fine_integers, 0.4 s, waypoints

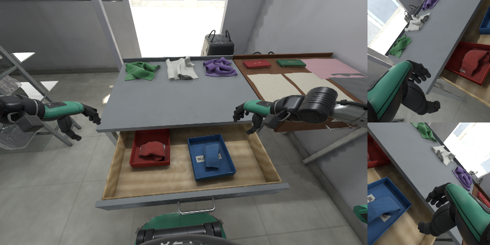R 432 -261 884, 5 2 -100, 93 37 5, 51, tips 15 13 125, 21 78 125, 4 80 125, -13 79 122, -28 76 109. L 440 294 903, 0 0 -100, -87 50 0, 60, tips 15 -10 125, 21 -84 125, 4 -84 125, -12 -85 121, -28 -87 109. Base. Head -5 42. Camera 147 -7 1266, 63 -6 -77, -9 -100 1
43151,-26131,88370,17418,25829,722,5061,1513,1305,12460,2136,7779,12536,411,7954,12548,-1257,7938,12173,-2763,7604,10918,43987,29449,90294,15717,-27156,1,5971,1519,-955,12455,2084,-8424,12533,377,-8429,12544,-1248,-8451,12124,-2770,-8710,10929,0,0,0,-871,7344

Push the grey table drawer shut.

37337,-30386,87070,16538,25838,1948,1859,1512,2924,12461,2136,5948,12542,412,6021,12551,-1258,6059,12177,-2749,6358,10919,43991,29466,90283,15720,-27157,-5,5979,1522,-943,12455,2081,-8439,12534,381,-8444,12547,-1244,-8422,12119,-2761,-8709,10929,10,3,0,-880,7362
